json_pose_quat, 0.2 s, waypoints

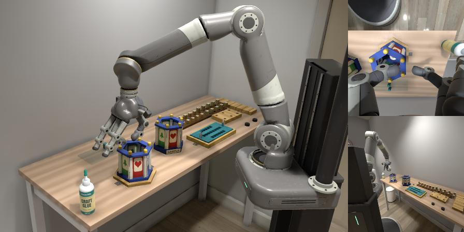R 560 -74 185, 1 -1 -100, 76 65 1, 26, tips 0 -26 157, 30 120 161, 0 24 159, -30 117 163. Base. Camera 524 1062 788, -10 -91 -40, -100 9 4
{"arm": {"position": [0.560, -0.074, 0.185], "rotation": [0.007, 0.418, 0.908, 0.000], "gripper": 0.026, "thumb": [0.000, -0.026, 0.157], "index": [0.030, 0.120, 0.161], "middle": [0.000, 0.024, 0.159], "ring": [-0.030, 0.117, 0.163]}, "base": [0.000, 0.000, 0.000]}

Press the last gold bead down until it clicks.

{"arm": {"position": [0.563, -0.053, 0.217], "rotation": [0.006, 0.419, 0.908, -0.001], "gripper": 0.040, "thumb": [0.000, -0.033, 0.159], "index": [0.030, 0.125, 0.157], "middle": [0.000, 0.031, 0.160], "ring": [-0.030, 0.125, 0.157]}}
